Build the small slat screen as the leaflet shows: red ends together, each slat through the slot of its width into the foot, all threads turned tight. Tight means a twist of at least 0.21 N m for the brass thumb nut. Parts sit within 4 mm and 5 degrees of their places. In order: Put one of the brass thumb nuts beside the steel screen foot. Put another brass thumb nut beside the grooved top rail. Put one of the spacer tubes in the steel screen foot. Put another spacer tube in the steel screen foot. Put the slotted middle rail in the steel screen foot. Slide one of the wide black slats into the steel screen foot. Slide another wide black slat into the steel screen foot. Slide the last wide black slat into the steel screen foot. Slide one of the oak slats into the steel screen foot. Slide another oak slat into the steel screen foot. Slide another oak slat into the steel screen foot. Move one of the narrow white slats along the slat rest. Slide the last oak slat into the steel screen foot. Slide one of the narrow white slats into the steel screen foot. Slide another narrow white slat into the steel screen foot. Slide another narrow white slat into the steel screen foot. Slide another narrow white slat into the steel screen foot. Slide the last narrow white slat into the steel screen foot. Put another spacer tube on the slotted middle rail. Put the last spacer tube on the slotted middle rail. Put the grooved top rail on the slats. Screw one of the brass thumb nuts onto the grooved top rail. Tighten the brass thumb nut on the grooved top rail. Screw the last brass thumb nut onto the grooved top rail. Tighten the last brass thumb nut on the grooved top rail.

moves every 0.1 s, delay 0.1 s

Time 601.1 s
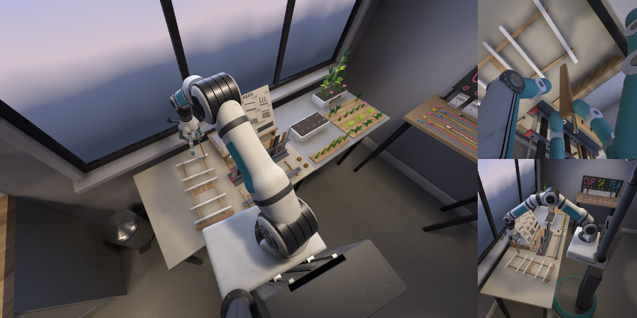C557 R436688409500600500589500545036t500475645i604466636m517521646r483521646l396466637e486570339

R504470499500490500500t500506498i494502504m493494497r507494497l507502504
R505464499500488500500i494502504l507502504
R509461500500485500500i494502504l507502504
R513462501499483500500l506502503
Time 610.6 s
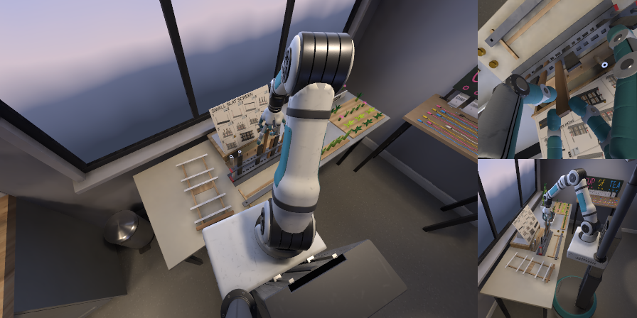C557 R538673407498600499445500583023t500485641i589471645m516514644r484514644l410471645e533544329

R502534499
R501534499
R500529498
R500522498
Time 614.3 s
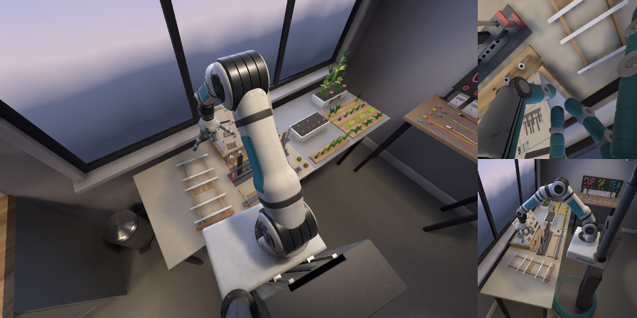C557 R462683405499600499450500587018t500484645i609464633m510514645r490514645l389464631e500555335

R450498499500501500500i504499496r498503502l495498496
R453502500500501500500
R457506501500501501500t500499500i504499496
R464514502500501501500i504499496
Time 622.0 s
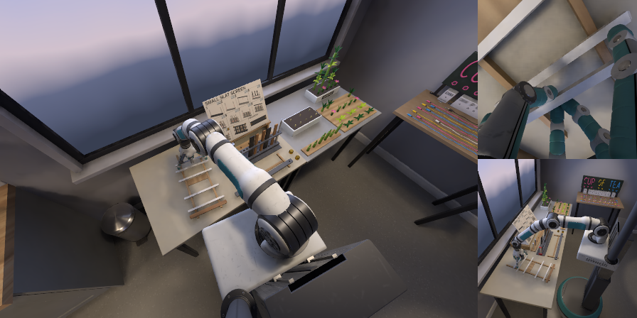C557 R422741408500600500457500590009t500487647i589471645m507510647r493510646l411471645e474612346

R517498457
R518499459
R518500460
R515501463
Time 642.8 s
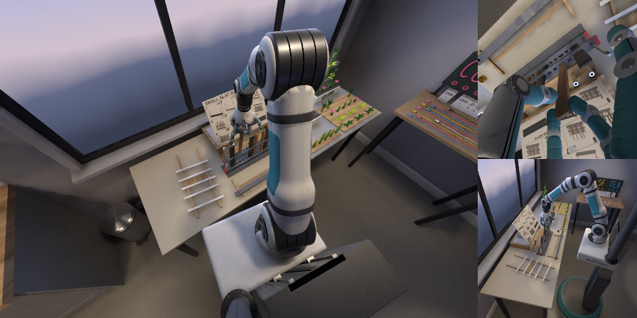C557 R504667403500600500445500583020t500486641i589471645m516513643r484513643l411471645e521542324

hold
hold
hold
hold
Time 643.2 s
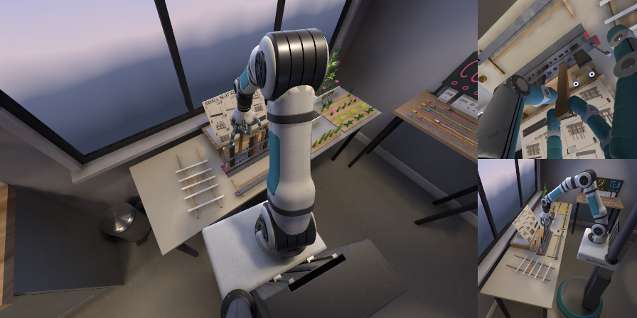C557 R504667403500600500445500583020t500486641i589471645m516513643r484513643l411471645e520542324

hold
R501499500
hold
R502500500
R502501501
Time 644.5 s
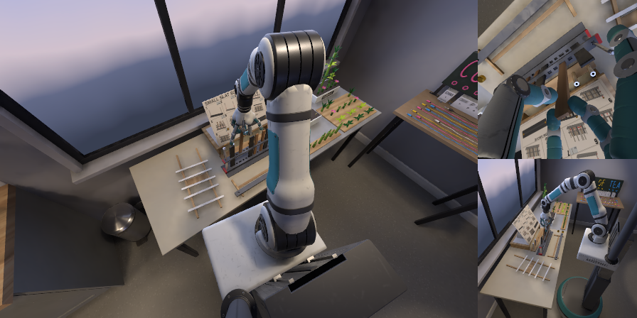C557 R504670404500600500445500583020t500486641i589471645m516513643r484513643l411471645e520543326

R500503500
hold
hold
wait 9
R499502502499500499500
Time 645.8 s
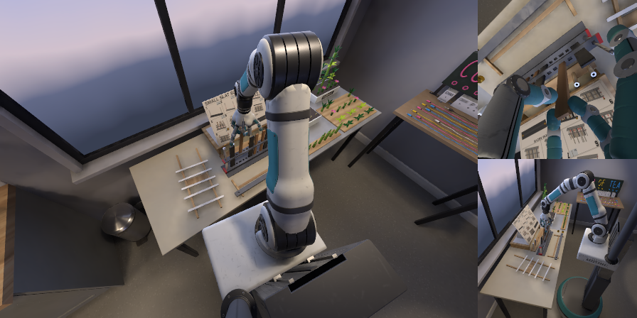C557 R504672404500600500445500583020t500486641i589471645m516513643r484513643l411471645e520544327

R497508504498501498500
R496519505498501499500
R497529504499500499500
R500535501499500499500
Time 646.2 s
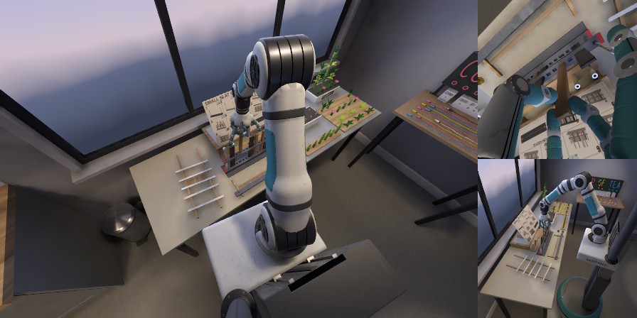C557 R503674406502600498446502584020t500486641i589471645m516513643r484513643l411471645e518547332

R501536499
R501530499
R501522499
R501514499
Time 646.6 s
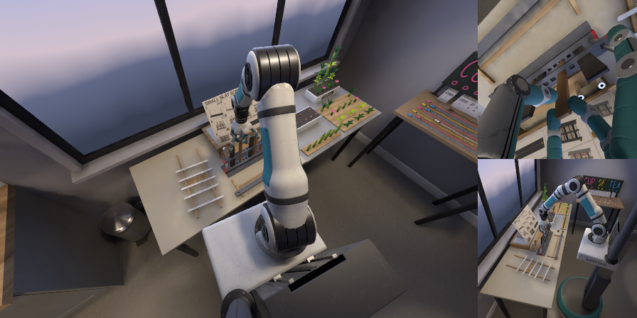C557 R503691406503600497446504584020t500486641i589471645m516513643r484513643l411471645e516555340

R501509499m495499498r505498498
R501506498t500494502i506498497m498503500r502502500l494498497
R502505498t500484505i513496493m504510502r497510502l487495492
R502504497t500478506i517494489m507515503r493515503l484494490
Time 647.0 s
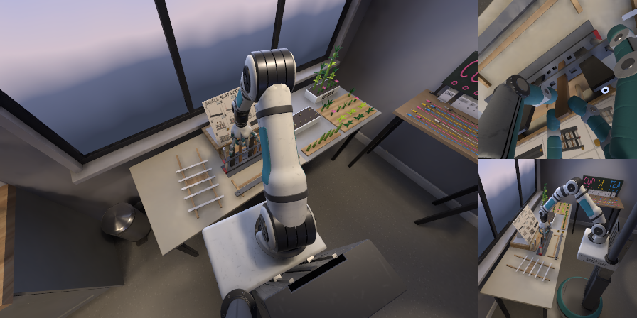C557 R503697406503600497446504584022t500485641i590471644m516513644r484513644l410471645e516557343

R502504497i513496491m506515503r494515503l482494487
R502504497i510497492m503510501r496510501
R502504498t500497500i507498495r499504500
R502503498m500501500
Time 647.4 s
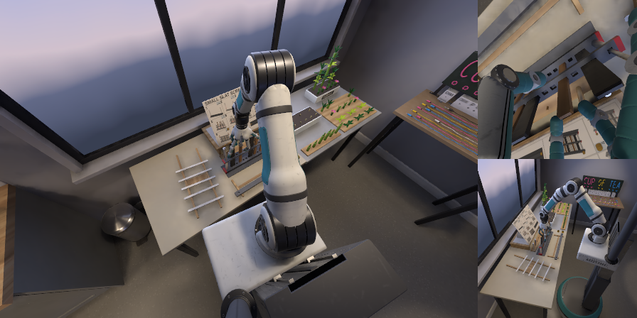C557 R503699405503600497446504584057t500464647i607465634m522529647r478529647l390464631e516558343

R502500497i503499497
R502499497
R502499498
hold
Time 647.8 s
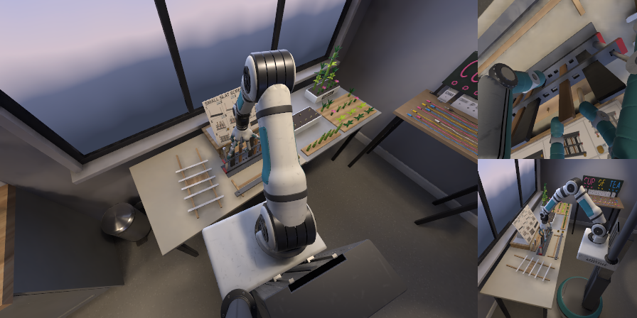C557 R504700405503600497446504584059t500463647i612464630m522530647r478530646l388463630e516558343

hold
hold
R500494499
R501486499
R501475498
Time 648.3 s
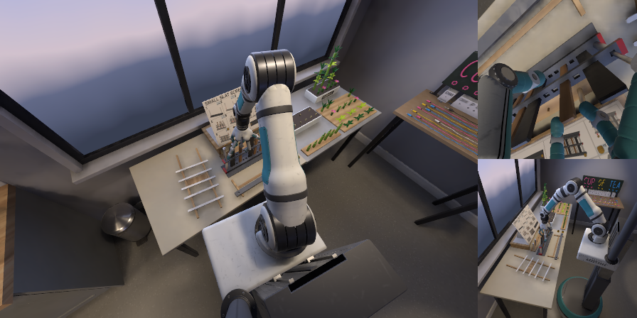C557 R504699405503600497446504584059t500463647i613463629m522530647r478530646l388463630e516558343

R500466498t500502500m499499500r501499500
R494464492500504500500t500505500m497496500r503497500
R486469485500508500500t500505500
R475482475500512500500t500505500m497496500r503496500
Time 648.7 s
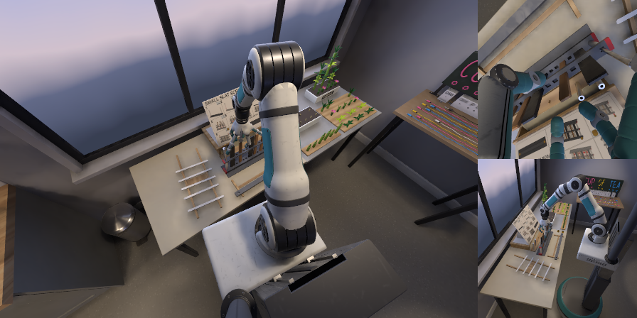C557 R503686403503600497448504585055t500465647i613463629m521529647r479529646l388463630e517550335

R467494466500516500500t500504500m497496500r503496500
R463500462501518500500t500501500m499499500r501499500
R463500462501518500500t500504499i500500501m498497499r502497499
R464499462500518501500t500501500m499499500r500499500
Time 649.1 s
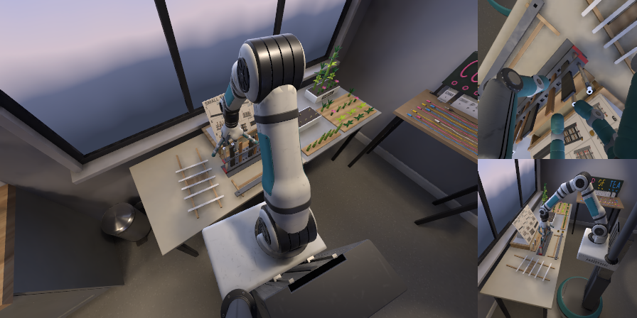C557 R489682390502600498469503595045t500470647i613463629m518525647r482525646l388463630e512544326

R465500462500518501500t500502499m499498499r501499499
R466503463500519501500t500505498i496501504m497496498r503496498l502501501
R466507465500519501500t500499500i499500500m500501500r500501500l500500499
R467512467500518500500t500501500m499499500r501499500l501500500
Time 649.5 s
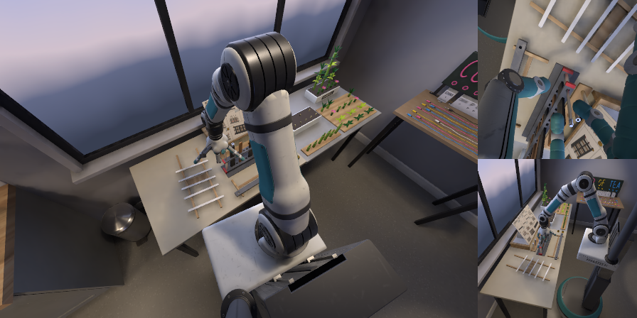C557 R473682373501600498496502600039t500473645i612464630m516522646r483523645l388464630e506541319

R469518468500518500500t500504499i498501502m498497499r502497499l503501503
R472524469500518501500t500506498i496502504m497496498l504501504
R473528470500519501500t500496501i504499496m501502501r499501501l498499498
R474532471500519501500t500494502i504499496r498503502
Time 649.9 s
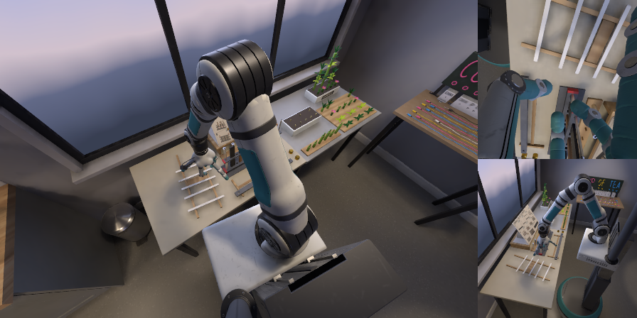C557 R458691359501600498524501597033t500477644i608465634m514520645r485521644l391464632e497544317

R474534472500518501500i505498495
R475535473501518501500
R475535473501518501500
R475535472500518501500
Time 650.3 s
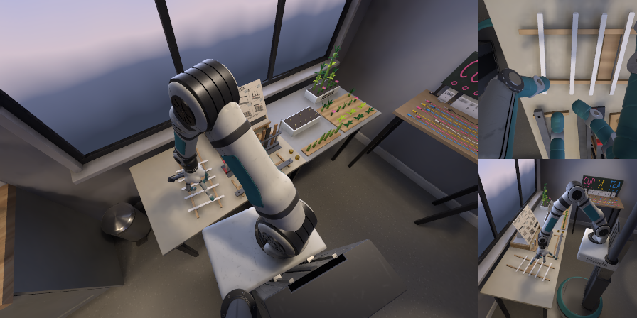C557 R446706346501600499551501586041t500472646i612464630m516523646r483523646l388463629e483553317

R474534473500518501500
R474534473500518501500
R474535473501519501500
R477536474501519500500
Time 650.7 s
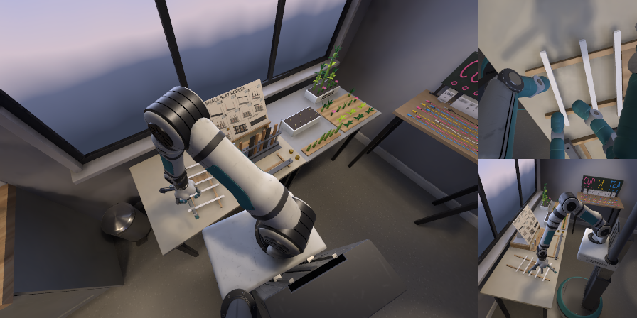C557 R434722334500600499573500569041t500471646i612463629m516523646r483523646l388463629e468565315

R480536477500518500500
R488532486500514501500
R497525495500510501500
R501513500500505501500
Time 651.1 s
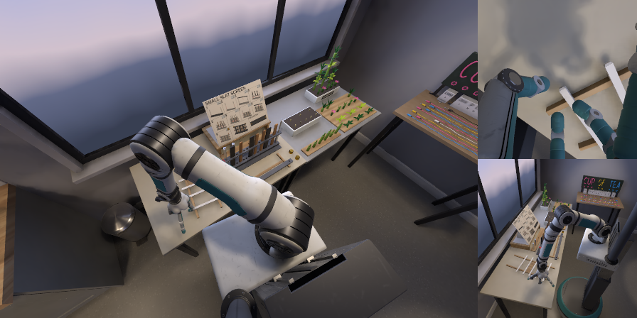C557 R426738325501600500588499547041t500471646i612463629m516523646r483523646l388463629e457579312

hold
hold
hold
hold
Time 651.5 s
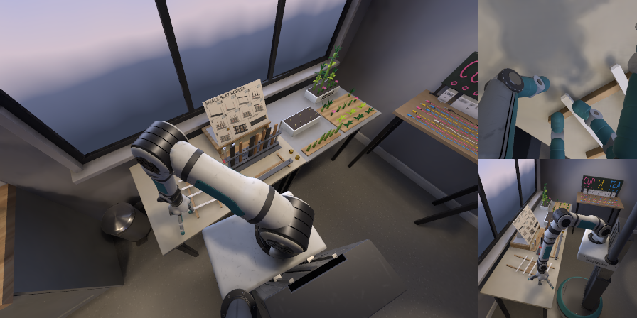C557 R425742325500600500590500543041t500471646i612463629m516523646r483523646l388463629e456582312

hold
hold
R501498500
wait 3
R502505500500501500500
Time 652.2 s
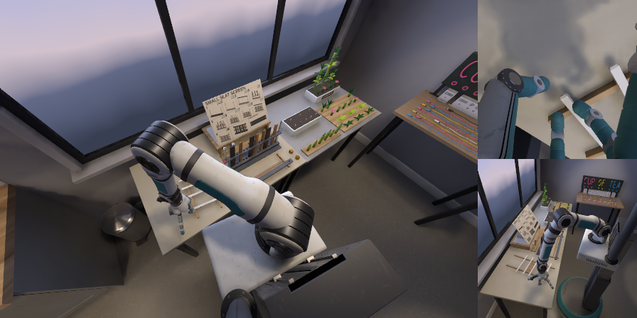C557 R425741325500600500590500543041t500471646i612463629m516523646r483523646l388463629e456582312

R502511500
R501513501
R501513500t500501500m500499500r501499500
R501509499t500504500m498496500r503496500
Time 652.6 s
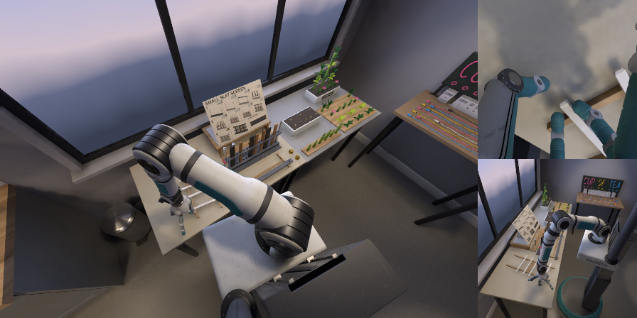C557 R426746326500600500590500543041t500471646i612463629m516523646r483523646l388463629e455586313

R501504499t500508500m496493500r505493500
Rt500507500m496494500r502496500
Rt500502499i498501502m499499499r501498499l501501501
Rt500501499i496501504m499499499r501499499l502501502
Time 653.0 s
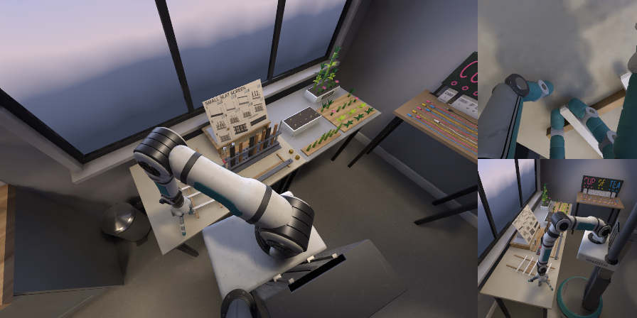C557 R425749325500600500590500543028t500479646i612463629m513518647r486518647l388463629e454589313

Rt500501499i496501504m499499499r502498499l502501502
Rt500502500i495501504l502501502
R501498500t500501500i499500501l502501502
R501495500l503501503
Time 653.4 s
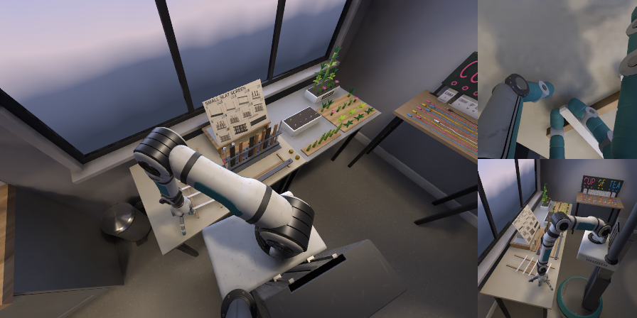C557 R425749325500600500590500543026t500480645i608465633m513517646r487517646l390464631e454589313

R502491500i499501500
R503481500i500501500l503501503
R504471501i499500500l503501503
R509461503i498500501
